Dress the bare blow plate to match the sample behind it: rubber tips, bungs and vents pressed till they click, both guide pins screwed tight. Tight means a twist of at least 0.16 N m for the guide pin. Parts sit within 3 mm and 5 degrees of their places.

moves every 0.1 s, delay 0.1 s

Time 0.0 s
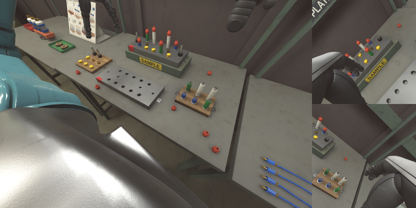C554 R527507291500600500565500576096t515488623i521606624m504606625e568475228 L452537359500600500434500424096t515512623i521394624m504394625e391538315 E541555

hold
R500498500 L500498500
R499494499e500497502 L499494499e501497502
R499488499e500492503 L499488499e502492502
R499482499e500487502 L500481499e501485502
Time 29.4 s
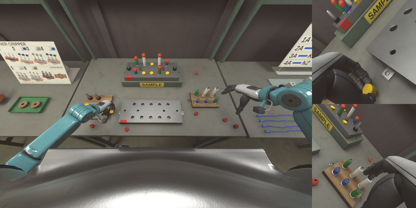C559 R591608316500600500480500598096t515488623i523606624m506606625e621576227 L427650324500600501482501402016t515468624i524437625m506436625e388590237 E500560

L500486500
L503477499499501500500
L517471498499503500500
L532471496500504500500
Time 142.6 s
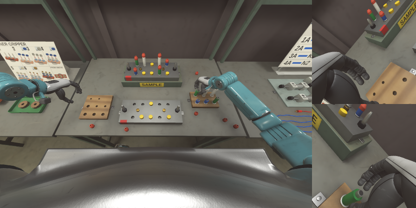C559 R570638357500600500484500599032t515523624i524570625m506570625e603587267 L394610327500600500477500403045t515484624i524423625m507423625e363536241 E500560

R500506500t500508500i500495500m500495500
Rt500498500i500498500m500499500
Rt500504499i499497499m500498499
Rt501511497i499494498m500495498
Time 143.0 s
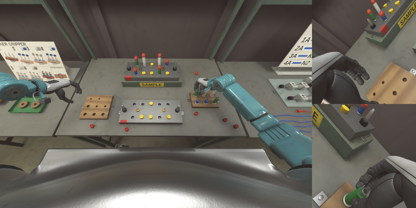C559 R570640357500600500484500599017t515530625i524562626m506561625e602588266 L394610327500600500477500403045t515484624i524423625m507423625e363536241 E500560

Rt502516495i499493497m500493497
hold
R500498500t502516495i499491498m500492497
R500494500
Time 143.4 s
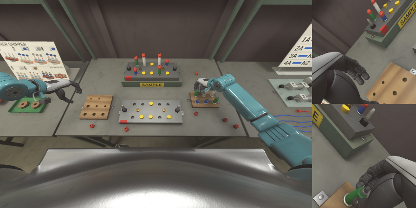C559 R569640357500600500484500599014t515532624i524561625m506560625e602588266 L394610327500600500477500403045t515484624i524423625m507423625e363536241 E500560

R499485500m499492497
R494477499500499500500i498491497
R477477496500498500500
R459482492500496500500
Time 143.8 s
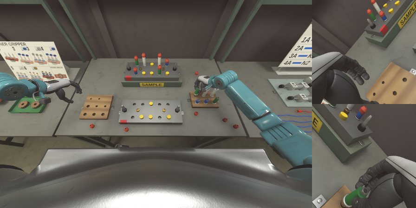C559 R568634356500600500483500598014t515531624i524560626m506559625e603587267 L394610327500600500477500403045t515484624i524423625m507423625e363536241 E500560

R448488490500495500500
R445491490500495500500
R444493490500495500500
R445494490500495500500
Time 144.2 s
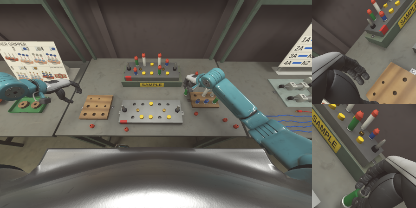C559 R546629352500600500476500597013t516531624i524560626m506559625e597590270 L394610327500600500477500403045t515484624i524423625m507423625e363536241 E500560

R445495489500495500500
R445495489500495500500
R445494489500495501500e469504513
R445494490500494501500e468503513
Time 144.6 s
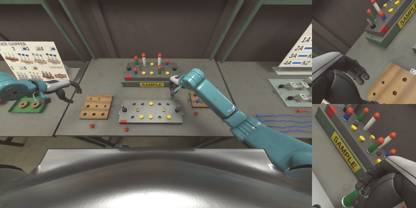C559 R523627348500600500469500595013t516531624i524560626m506559625e584594275 L394610327500600500477500403045t515484624i524423625m507423625e363536241 E500560

R445495490500494500500e465502512
R445495489500495500500e462501511
R445495489500495500500
R445496489500495500500
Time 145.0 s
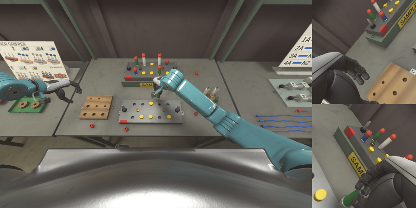C559 R499624344500600500462500592013t516531624i524560626m506559625e569594280 L394610327500600500477500403045t515484624i524423625m507423625e363535241 E500560

R446497490500495500500
R445499490500495501500e464490509
R446504489500495501500e470483515
R452509490500495500500e475479518
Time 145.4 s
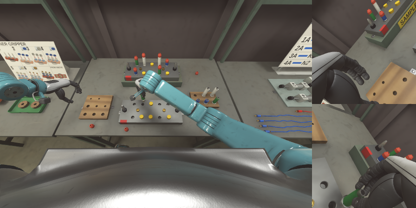C559 R476624339500600500455500589013t516531624i524560626m506559625e552592283 L394610327500600500477500403045t515484624i524423625m507423625e363536241 E500560

R466513493500496500500e483484513
R481515496e491490508
R493511498500499501500e498496504
R499504500
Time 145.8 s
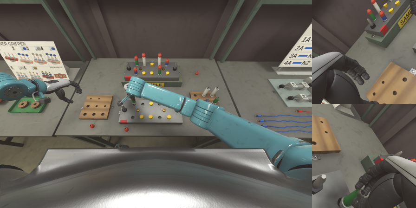C559 R464629337500600500451500587013t516531624i524560625m506559625e544585289 L394610327500600500477500403045t515484624i524423625m507423625e363535241 E500560

hold
hold
hold
R500503502501500501500
R500506503502500502500e504499502
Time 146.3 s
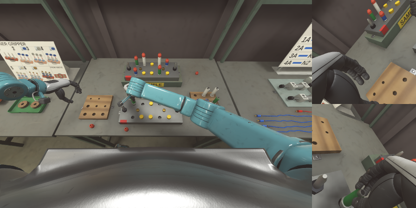C559 R463630337500600500451500587013t516531624i524560625m506559625e544585289 L394610327500600500477500403045t515484624i524423625m507423625e363535241 E500560

R500509503e504497503
R500509502e502496503
R500510500e501497502
R500510500t500515495i498491497m500493497e501498502
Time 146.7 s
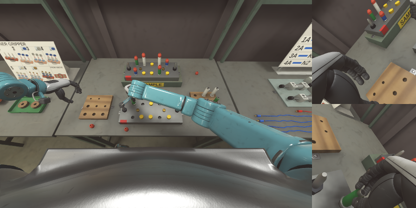C559 R463633338498600502451498587013t516531624i524560626m506560625e545584290 L394610327500600500477500403045t515484624i524423625m507423625e363535241 E500560

R500509500e500498502
R500509501e500498502
R501509501e500499501
hold
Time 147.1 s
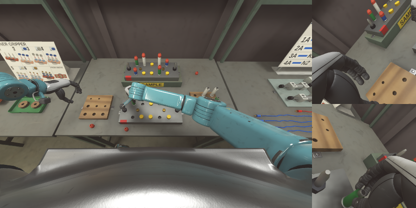C559 R463636338498600502451497587013t515531624i524559625m506559625e545583292 L394610327500600500477500403045t515484624i524423625m507423625e363536241 E500560

hold
Rt502516495m500495498
hold
Rt501508498i499496499m500497499
R501503500t499500500i500499500m500499500e501498502
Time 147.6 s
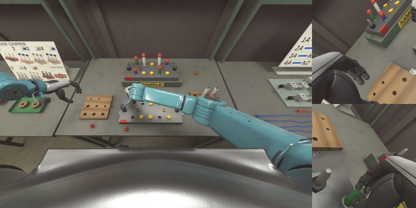C559 R463636338498600502451497587013t515530624i524559625m506559624e545583292 L394610327500600500477500403045t515484624i524423625m507423625e363536241 E500560

Rt500499500i500501500m500501500e501497503
R501502501t500499500i500502500m500502500
R500496501t500499500i500503500m500503500
R500487500t500498500i500503500m500503500
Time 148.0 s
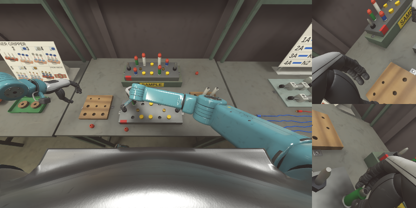C559 R463637338498600502451498587018t514528624i524561625m506560625e546582292 L394610327500600500477500403045t515484624i524423625m507423625e363535241 E500560

R506479500t500492500i500510500m500510500
R518476501500502500500t501490500i500512500m500512501
R532480501500503500500t501493500
R544491501499504500500t501498500m501505500 L500500500
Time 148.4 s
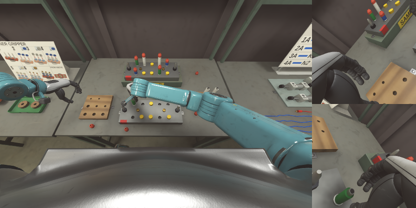C559 R468628338498600502452497588037t515520624i524572625m506571625e550580294 L394610327500600500477500403045t515484624i524423625m507423625e363535241 E500560

R550499502499505500500e545501499
R552503503499505499500i499500500
R553504503500505499500
R553505502499505500500
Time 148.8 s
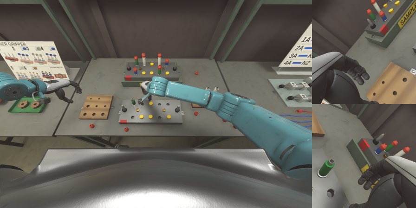C559 R489628339498600502458498591040t515519624i524574625m507574625e568581294 L394610327500600500477500403045t515484624i524423625m507423625e363535241 E500560

R553505502499505500500
R552505502499505499500e541494487
R552506502500505499500e540492486
R552505502500505499500e539491484
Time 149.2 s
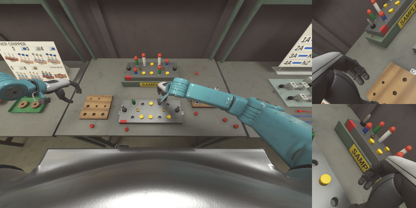C559 R511630340499600501465498594040t515519624i523574625m507574625e586581288 L394610327500600500477500403045t515484624i524423625m507423625e363535241 E500560

R553505502499505500500e537490482
R552505502499505500500
R552506502500505500500
R552506503500505499500
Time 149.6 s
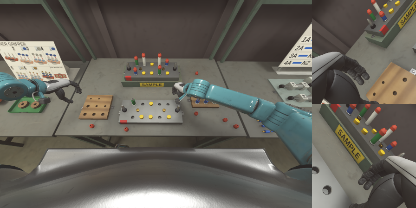C559 R534632340499600501472499596040t515519624i523574625m507574625e602576280 L394610327500600500477500403045t515484624i524423625m507423625e363535241 E500560

R553506502499505499500
R553506503499505500500
R551507502500505500500e523483482
R549508502500505500500
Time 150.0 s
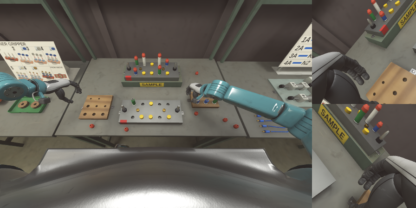C559 R556634341499600500479500598040t515519624i523574625m507574625e614571271 L394610327500600500477500403045t515484624i524423625m507423625e363535241 E500560

R538511502
R521516501500502499500
R507515500
R501508500
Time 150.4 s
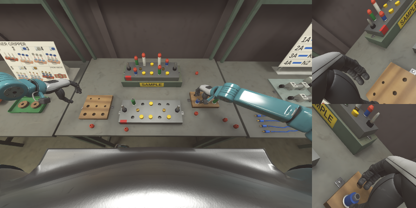C559 R569640342500600500483500599040t515519624i523574625m507574625e620567266 L394610327500600500477500403045t515484624i524423625m507423625e363535241 E500560

R500501500500500500500
hold
R500500500
R500501501t500503500i500497500m500498500
R500506500t500508500i500491500m500492500
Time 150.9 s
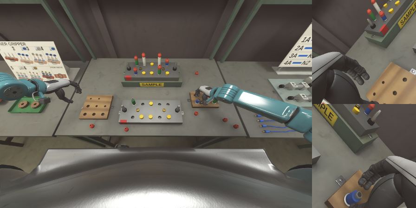C559 R569641342500600500483500599040t515519624i523574625m507574625e619568266 L394610327500600500477500403045t515484624i524423625m507423625e363535241 E500560

R500511500t500512500i500488500m500489500
R500512500t500511500i500489500m500488500
R499510500t500506500i500494500m500495500
Rt500499500i500499500
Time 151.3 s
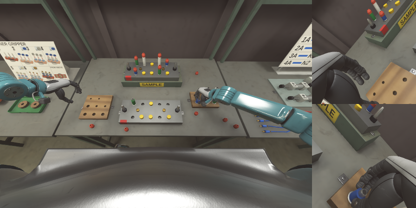C559 R569645342500600500483500599017t515530625i524562626m507562625e618569266 L394610327500600500477500403045t515484624i524423625m507423625e363535241 E500560

Rt500505498i500497499m499499499
Rt501512496i499494498m499495498
Rt501516495i499492497m499493497
R500500500
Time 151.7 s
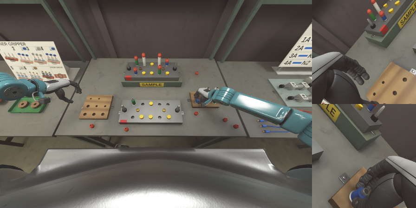C559 R569645342500600500483500599015t515531624i524561625m506562625e618570266 L394610327500600500477500403045t515484624i524423625m507423625e363535241 E500560

Rt501515495i499491497m500492497
R500498500m500493497
R500494500t502515496
R500484500
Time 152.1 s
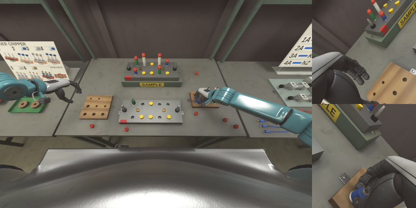C559 R569645342500600500483500599014t515532624i525560625m506561625e618570266 L394610327500600500477500403045t515484624i524423625m507423625e363535241 E500560

R499474500
R494462499500499500500
R487454497500498500500
R474456493499498500500
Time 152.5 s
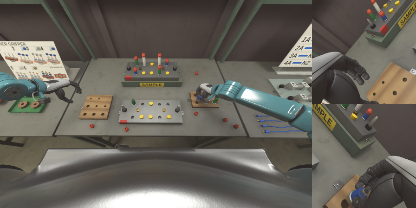C559 R567632341500600501483499598014t515532624i525560625m506561625e620566266 L394610327500600500477500403045t515484624i524423625m507423625e363535241 E500560

R461465489499498500500e494496514
R452477487500497500500e486505519
R448488486500497500500e479513522
R446498485
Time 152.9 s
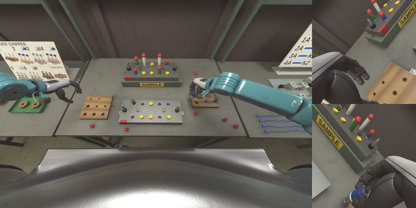C559 R551620337500600500479500598014t515532624i525560625m506561625e618564271 L394610327500600500477500403045t515484624i524423625m507423625e363536241 E500560

R446502486500498500500
R445506485500497500500
R445507486500497500500
R446508485e459519519
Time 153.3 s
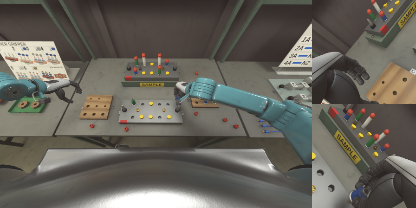C559 R528621331500600500476500597014t515532624i525560625m506561625e605574280 L394610327500600500477500403045t515484624i524423625m507423625e363536241 E500560

R446508485500498501500
R446507485500497501500
R446507485500497500500
R446508485500498500500
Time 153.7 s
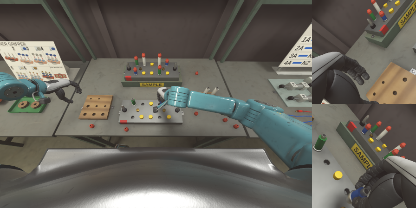C559 R505624325500600500473500596014t515532624i525560625m506561625e587582287 L394610327500600500477500403045t515484624i524423625m507423625e363535241 E500560

R446508485500498500500e451510506
R446509485500498500500e451506504
R447509486500497500500
R449512486
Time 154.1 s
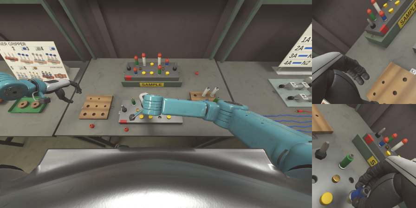C559 R482628318500600500470500595014t515532624i525560625m506561625e565586289 L394610327500600500477500403045t515484624i524423625m507423625e363536241 E500560

R452513487500498501500
R464515490500498501500
R478514494
R491509497
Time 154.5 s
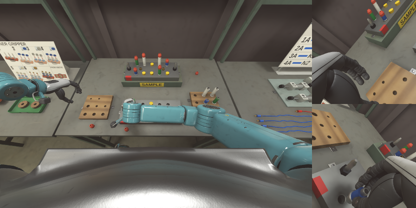C559 R465634314500600499467501594014t515532624i525560625m506561625e547588286 L394610327500600500477500403045t515484624i524423625m507423625e363536241 E500560

Rt502515495i497491497
R500500500
R500500500
hold
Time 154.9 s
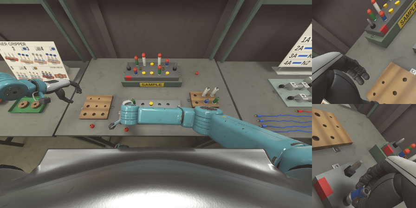C559 R463635313500600500467500594014t515532624i524560625m506561625e545589285 L394610327500600500477500403045t515484624i524423625m507423625e363536241 E500560

R500502500501500500500
R500506499502499501500
R500509499e502501500
R500509500
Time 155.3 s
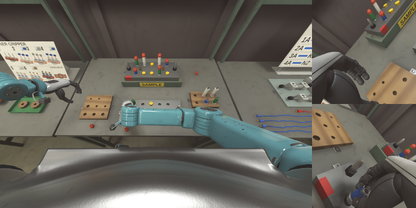C559 R463637313499600501466498594014t515532624i523560625m506561625e545589285 L394610327500600500477500403045t515484624i524423625m507423625e363535241 E500560

R500509501
R500510500
R500510500
R500509500
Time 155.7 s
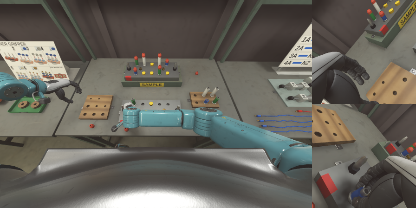C559 R463641313499600501466498594014t515532624i523560625m506561625e545590284 L394610327500600500477500403045t515484624i524423625m507423625e363535241 E500560

R500506500
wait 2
Rt501508498i499495499m500497499
R500501500t500500501i500499500m500499500
Rt500499500i500501500m500501500
R500499499t500499500i500502500m500502500
R500491499t500499499i500503500m500503500
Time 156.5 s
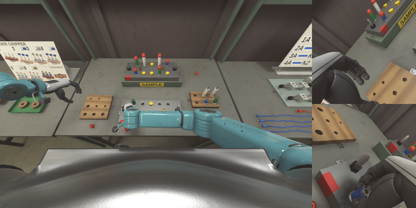C559 R463643313499600501466498594017t515530625i524561626m506562625e545591284 L394610327500600500477500403045t515484624i524423625m507423625e363535241 E500560

R503481501t500498500i500503500m500503500
R514473505500501500500t500492500i500509500m500509500
R527472510t500491500i500511500m500510500e524492513
R540480515500502500500e536492513
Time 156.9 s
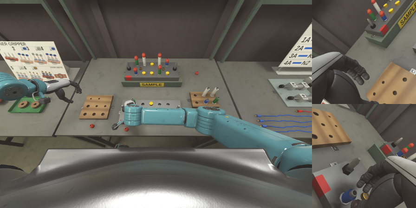C559 R467634314499600502467498594029t515525624i524568626m506569625e548589285 L394610327500600500477500403045t515484624i524423625m507423625e363535241 E500560

R549489518500503499500t500496500
R553494519m501501501
R553495520499502500500
R553497520499502500500e548489499
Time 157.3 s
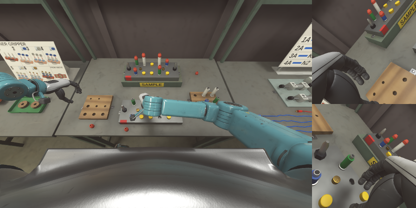C559 R487629322499600502470498595040t515519624i524575626m506574625e566587289 L394610327500600500477500403045t515484624i524423625m507423625e363535241 E500560

R553497520500502499500e547487497
R553497520500503499500e545486494
R553497519e544485491
R554497519499502500500e542483489
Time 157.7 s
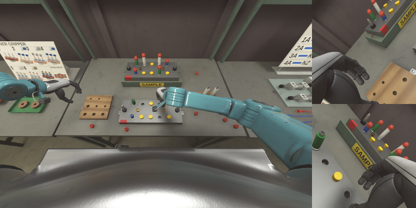C559 R509628330499600501473499596040t515519624i524575626m507574626e586582287 L394610327500600500477500403045t515484624i524423625m507423625e363535241 E500560

R554497519500502500500e540482487
R553497520500503500500e536481486
R553497520
R554497520500502500500
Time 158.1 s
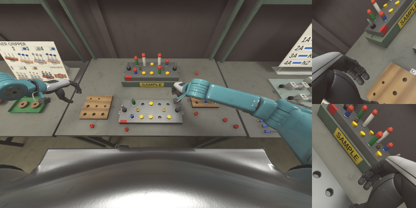C559 R532627338499600501476499597040t515519624i524575626m507574626e602575282 L394610327500600500477500403045t515484624i524423625m507423625e363536241 E500560

R554498519500503500500
R554498519
R553498520499502499500
R553497520499502499500
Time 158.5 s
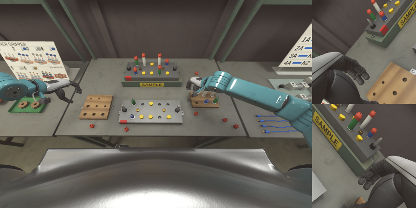C559 R555626346499600501479499598040t515519624i524575626m507574626e614567275 L394610327500600500477500403045t515484624i524423625m507423625e363536241 E500560

R553498520500503500500e514483491
R553500519e512485493
R549502517500502500500e508489495
R533509512
